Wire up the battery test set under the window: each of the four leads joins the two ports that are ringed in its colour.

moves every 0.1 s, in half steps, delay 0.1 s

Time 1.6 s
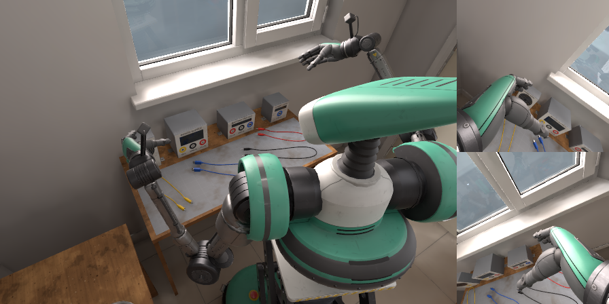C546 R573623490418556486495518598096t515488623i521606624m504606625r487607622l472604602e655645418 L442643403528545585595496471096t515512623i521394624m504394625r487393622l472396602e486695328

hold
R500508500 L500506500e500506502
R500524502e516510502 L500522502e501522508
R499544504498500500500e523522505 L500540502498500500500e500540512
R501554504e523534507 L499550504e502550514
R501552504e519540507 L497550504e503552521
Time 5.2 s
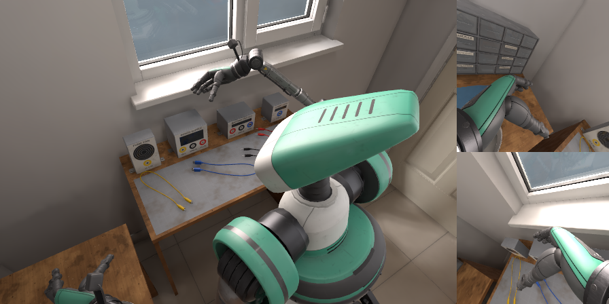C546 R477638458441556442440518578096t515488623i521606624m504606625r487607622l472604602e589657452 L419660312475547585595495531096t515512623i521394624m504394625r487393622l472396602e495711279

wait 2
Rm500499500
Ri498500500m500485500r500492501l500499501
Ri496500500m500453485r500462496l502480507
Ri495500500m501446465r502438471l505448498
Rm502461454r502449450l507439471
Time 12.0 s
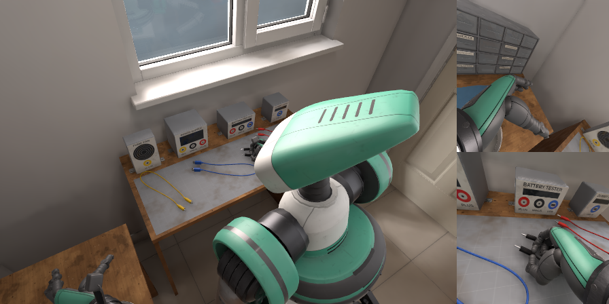C546 R527721457459591497492500600000t518536605i520553606m506544571r490540564l479539558e633664439 L419660312475547585595495531096t515512623i521394624m504394625r487393622l472396602e495711279

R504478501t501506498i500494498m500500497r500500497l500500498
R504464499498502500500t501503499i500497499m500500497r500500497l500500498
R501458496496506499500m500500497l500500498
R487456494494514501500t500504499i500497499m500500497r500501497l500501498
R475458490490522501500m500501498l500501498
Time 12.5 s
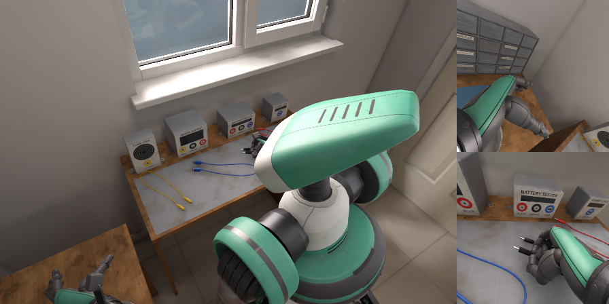C546 R527715457459591496494501600000t518536606i519553607m506544566r490540559l479540554e634661439 L419659312475547585595495531096t515512623i521394624m504394625r487393622l472396602e495711279

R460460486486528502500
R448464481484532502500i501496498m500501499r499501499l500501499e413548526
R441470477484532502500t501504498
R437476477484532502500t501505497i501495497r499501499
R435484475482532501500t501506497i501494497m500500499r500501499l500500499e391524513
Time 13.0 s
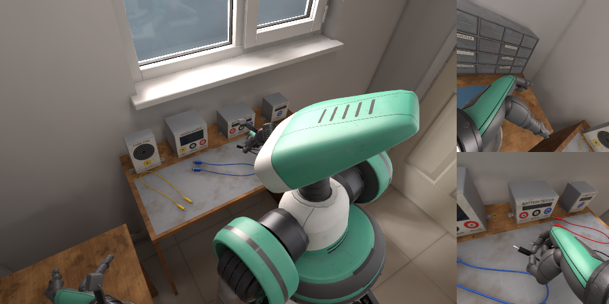C546 R516705453456590496520514597000t517537606i519553608m506545564r490542557l478542552e616672444 L419660312475547585595495531096t515512623i521394624m504394625r487393622l472396602e495711279

R435490475482532501500t501507496i501493496e397500514
R435494475484532502500t501508496i501492496e402488510
R435498475484532502500t501509495i502491495e406482507
R435498477484532502500t501510495e411476502
R437498477484532502500e415472498
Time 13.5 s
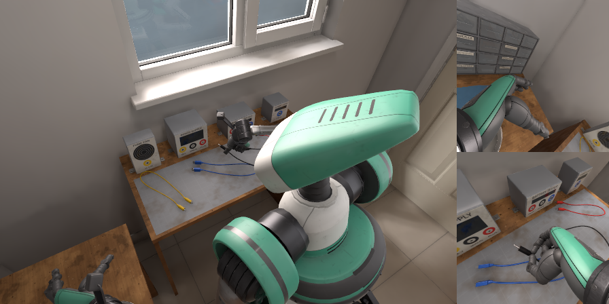C546 R498702446453588495547530583000t517537606i519552608m506545563r490542556l478542551e589673448 L419660312475547585595495531096t515512623i521394624m504394625r487393622l472396602e495711279

R435498475482534501500e420470493
R437500475482532501500e425468489
R438504479484530502500e433466487
R444512482486530502500e441470486
R459520490488526502500e459480488
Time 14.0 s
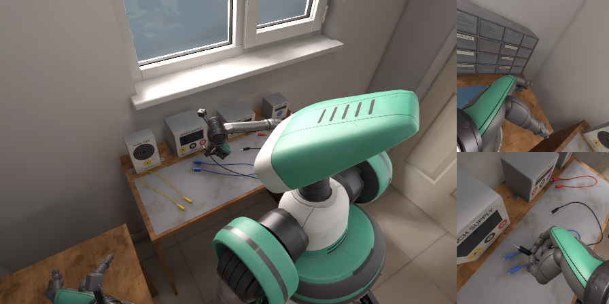C546 R481703440450587495568542559000t517537606i519552608m506545563r490542556l478542551e567665446 L418660312475547585595495531096t515512623i521394624m504394625r487393622l472396602e495711279

R474530496490520503500e477498489
R488532502494512503500
R493526505496506501500t501507497i501493496
R497516504t501505498i501495498
hold
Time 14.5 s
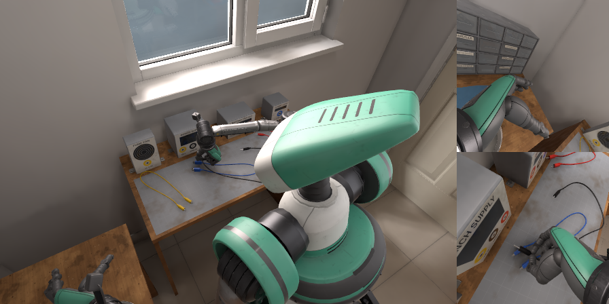C546 R474710439448586496576548543000t517537606i519552608m506545563r490542556l478542551e561664443 L419660312475547585595495531096t515512623i521394624m504394625r487393622l472396602e495711279

Ri501495497
Rm500500501
hold
hold
R494500517494498497500
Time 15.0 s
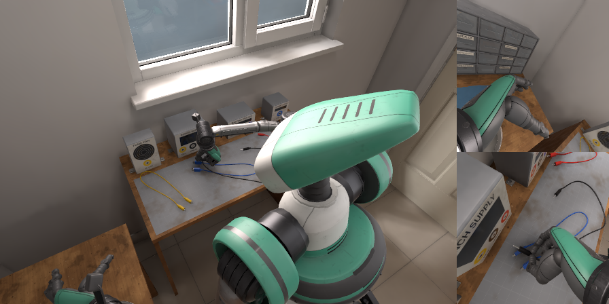C546 R474710439448585496576548544000t517537607i519552608m506545563r490542556l478542551e561664443 L418660312475547585595495531096t515512623i521394624m504394625r487393622l472396602e495711279

R487500535487496492500
R482498540487496492500
R481498536491496495500
R484500526494498497500
R489500521
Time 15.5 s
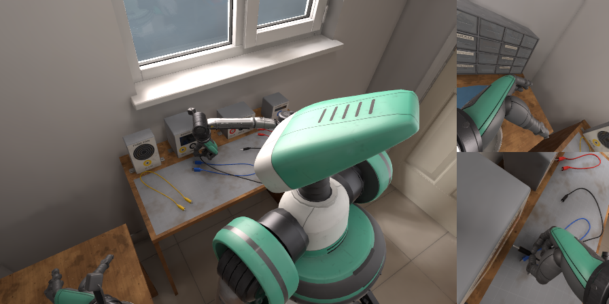C546 R470710446453587487577548542000t517537607i519552608m506545564r490542556l478542551e557662441 L418660312475547585595495531096t515512623i521394624m504394625r487393622l472396602e495711279

R494498513
R497498510
R497500508
R495500507
R495498505
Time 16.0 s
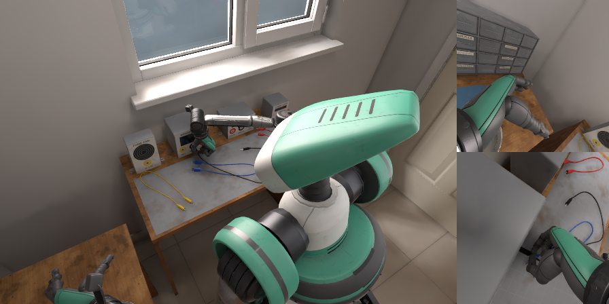C546 R468710450453587487577548541000t517537607i519552608m506545564r490542556l478542551e555661440 L418660312475547585595495531096t515512623i521394624m504394625r487393622l472396602e495711279

R497498506
R499500506t501506497
Rt501507496i501494496
Rt502508496i502493495m500500499
Rt502509496i502492495
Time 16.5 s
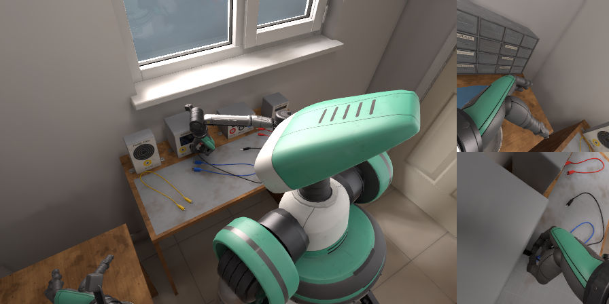C546 R468710451453587487577548542000t517537607i519553608m506545564r490542556l478542551e554660440 L419660312475547585595495531096t515512623i521394624m504394625r487393622l472396602e495711279

Rt502512493i502489492
R495498505t503520487i502481485m500500501r500500501l501500501
R495494507t504526481i503476479
R495494509t505524483i505478481r500501500
R496496514500502500500t506526481i506476479m500500499l500500499
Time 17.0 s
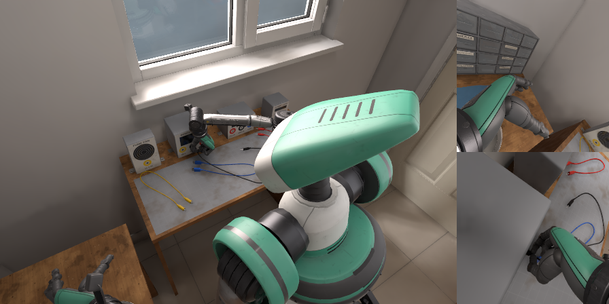C546 R467710452453587486577548542000t516538606i519553609m506545563r490542557l479542552e554660440 L418660312475547585595495531096t515512623i521394624m504394625r487393622l472396602e495711279

R496498516
R495496520t506526480
R495496522i506475478
R495496522
hold
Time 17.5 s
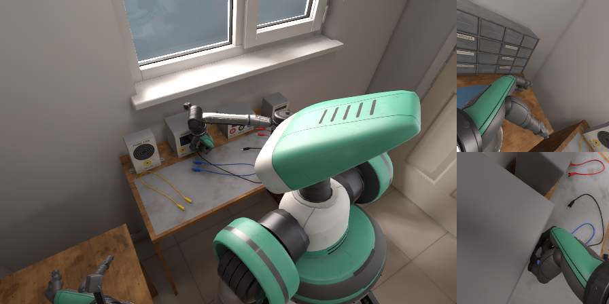C546 R467710453454588486578548541000t515539607i519553609m506545563r490543556l478542551e552659439 L419660311475547585595495531096t515512623i521394624m504394625r487393622l472396602e495711279

hold
hold
R499496508
R502496498t505520485i505481484m500500502r500499501l500499501
R503496496t503506495i501495494m500499508r500498506l501498506
Rt502495500i499506498m500499506r500498508l501498505
